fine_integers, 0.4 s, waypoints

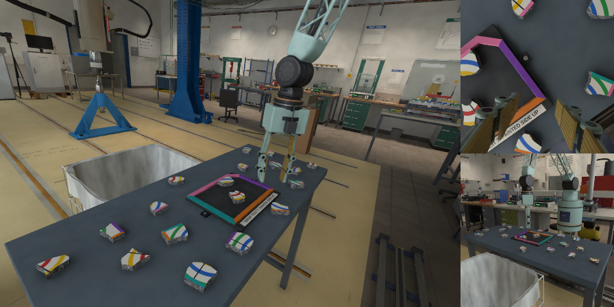R 686 -69 926, 1 1 -100, -68 -73 -1, 68. Camera 423 563 1258, 54 -75 -37, -78 -62 9
68643,-6851,92585,-29124,11432,-108,6839

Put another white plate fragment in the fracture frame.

62911,-18785,91027,-27664,14877,-23,6838
